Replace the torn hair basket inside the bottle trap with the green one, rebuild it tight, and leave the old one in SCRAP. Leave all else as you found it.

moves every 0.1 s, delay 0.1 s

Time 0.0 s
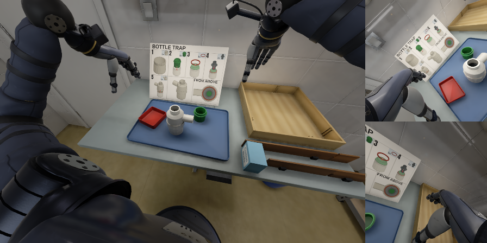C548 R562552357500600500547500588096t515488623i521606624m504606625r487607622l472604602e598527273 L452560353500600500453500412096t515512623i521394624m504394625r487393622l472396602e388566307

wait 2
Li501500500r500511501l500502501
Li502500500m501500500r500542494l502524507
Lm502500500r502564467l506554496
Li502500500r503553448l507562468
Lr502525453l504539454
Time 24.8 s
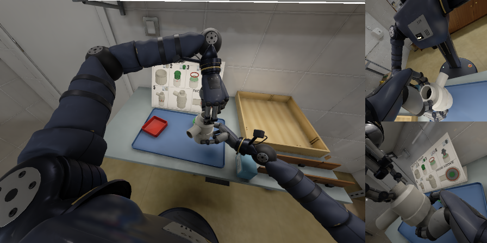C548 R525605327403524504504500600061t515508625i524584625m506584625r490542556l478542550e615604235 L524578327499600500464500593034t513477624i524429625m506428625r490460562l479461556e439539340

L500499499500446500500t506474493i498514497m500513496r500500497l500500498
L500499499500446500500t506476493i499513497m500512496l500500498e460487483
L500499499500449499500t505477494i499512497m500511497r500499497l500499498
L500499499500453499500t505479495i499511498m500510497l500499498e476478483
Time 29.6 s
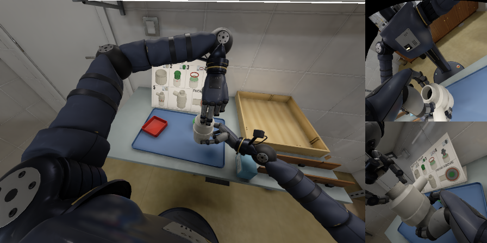C548 R525605327403524505505500600060t515508625i524583625m506584625r490542556l478542550e615604235 L524577327501600499523500597046t515484624i523423625m506423625r490460566l479461559e457538342

hold
hold
Rt504537493 L500500499t500498500i500502500m500502500
L500500499501499501500t500495500i500505500m500505500
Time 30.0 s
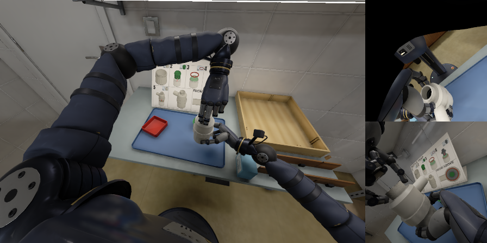C548 R525605327403524505505500600060t515508625i524583625m506584625r490542556l478542550e615604235 L524577327500600500529500596046t515484624i523423625m506423625r490460566l479461559e458538342

L500500499
Lt500495500i500505500m500505500
Rt503536493i499482498m500483497 L500500500500498500500t499500500i500505500m500505500
L500500500500495500500t500488498i500506499m500506498r500500499l500500499
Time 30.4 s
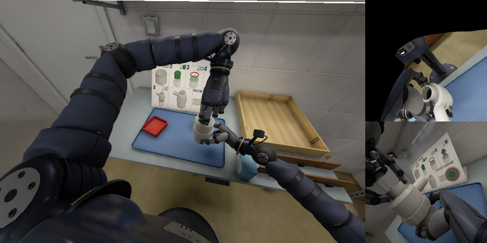C548 R525605327403524505505500600060t515508625i524583625m506584625r490542556l478542550e615604235 L524577327499600501528500596037t516480624i523428626m506427626r490460566l479461559e458538342

L500500500500485500500t502474493i499511497m500511496r500500497l500500498
L500500500500474500500t504465489i498514496m500514494l501500497e477497499
L499500500500460500500t505470491i498512497r500500497
L499499500501450499500i498513496m499516494r500500497l501499497
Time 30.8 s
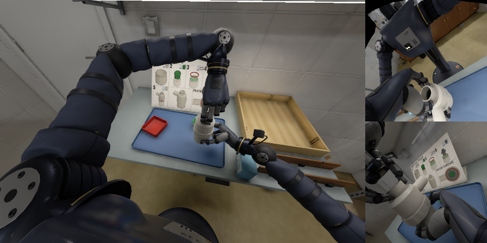C548 R525605327403524504505500600061t515508625i524583625m506584626r490542556l478542550e615604235 L524578327499600501500499600033t513477624i524431625m507428625r490460563l479461557e449537341

L499499500501446499500t506474492i498512497m499515495r500500497e450496491
L499499500500445499500t506476493i499511497m499514495r500500497l500500498
L500499500500445499500t505478494i499510498m500513496r500500497l500500498e454489484
L500500500500446499500t505480495m500512497l500500498
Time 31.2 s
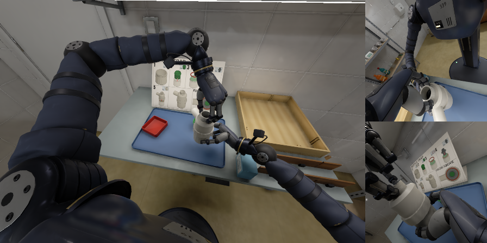C548 R525605327403524504504500600061t515508625i524584625m506584626r490542556l478542550e615604235 L524577327498600500430499571033t514477624i524430625m506428625r490460560l479460554e430534337

L500500500501449499500t504481495i498509498r500499497l500499498
L499500500501453499500t504482496m499511497e478477482
L500499500501456499500l500499499
L500499499500457499500t503483496i499509498m499510497r499499499l500499499
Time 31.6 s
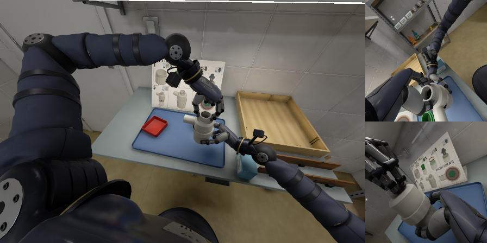C548 R525605327403524504504500600061t516508625i524584625m506584626r490542556l478542550e615604235 L524578327499600500400499507034t516478624i524430625m506428626r491459557l479460552e420526330

L500500499500458499500i499508498e504473489
L500500500500457500500r499499499l500499499
L500500500500456500500t503482496r500498499
L501500499500454500500t503481496i499509498
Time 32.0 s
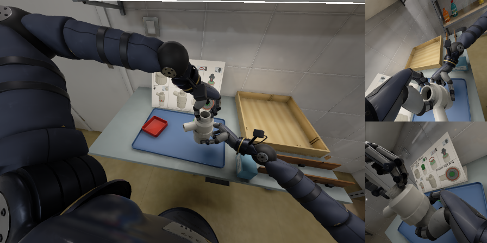C548 R525605327403524504504500600061t515508625i524584625m506584626r490542556l478542550e616604235 L524578327500600500415500448034t516478624i524430625m506429626r490458556l478458551e425515326

L501500499500449500500
L501500500501446500500
L501500500501445500500e559470490
L501500499500445500500
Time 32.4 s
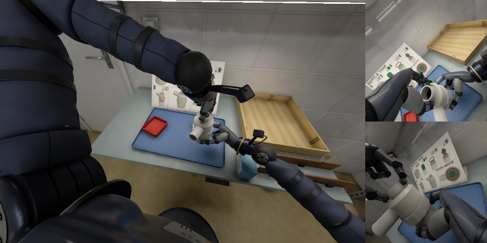C548 R525605327403524504504500600061t515508625i524584625m506584626r490542556l478542550e615604235 L524577327500600501471501404034t515478624i524430625m506429626r490457556l478458551e445502324

L500500499500444500500e556482488
L500500499500448500500
Rt504534494m499483496 L500500499500457500500
L500500499500468500500t502490498i499504499m500506498
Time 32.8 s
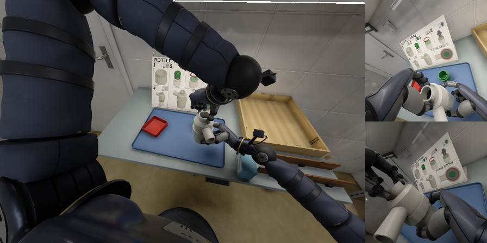C548 R525605327403524504504500600061t514508625i524584625m506584626r490542556l478542550e615604235 L524577327501600501546501411034t515478624i524430625m506428626r490457556l478458551e465497320

L500500500500480500500t500499500i500501500m500501500
L500500500500489501500t500501500i500499500m500499500
Lt500502500i500497500m500497500
L500500499500500500500t501503500i500496500m500496500
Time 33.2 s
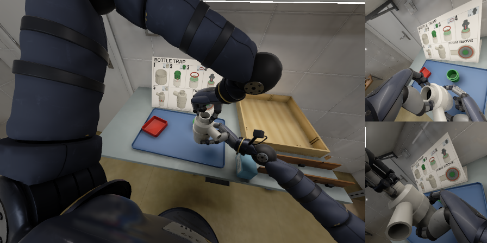C548 R525605327403524504504500600061t514508625i524583625m506584625r490542556l478542550e615604235 L524577327500600501567501426037t514480625i524429625m506427626r490457556l478458551e469497319

Rt505536493 L500500499500504500500t501505500i500494500m500495500r500501502l500501501
L499500500500513500500t500504500m500497500r500502504l500502504e491498499
L499500500499529500500t500502500r500504505l501503504
L499500500499542500500r500502506l501501505
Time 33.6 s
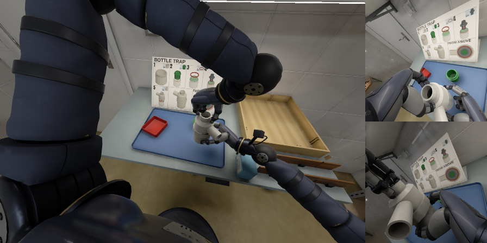C548 R525605327403524505505500600061t516508625i524584625m506584625r490542556l478542550e615604235 L524577327500600501557501418047t515484625i524423625m506422626r490458558l478460553e465497319

L499499500500549500500r500500504e457506509
L499500500500551500500t500499500i499500500r500499503l500500502
L500500499500552500500r500500502l500500502e445519511
L500500500500553500500r500500502
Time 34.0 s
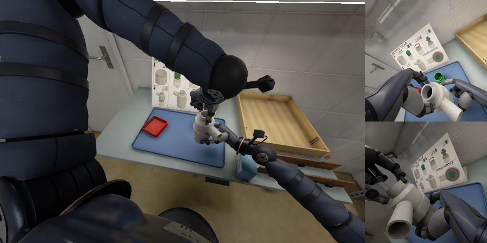C548 R525605327403524505505500600061t516508625i524584625m506584625r490542556l478542550e615604235 L524577327500600500488500401047t515484625i524423625m506422626r490459563l478461557e445502324

L500499500500553500500r500500502l500500502e443532509
L499500500499551500500
L499500500499548500500
L500500501499545499500e471529503
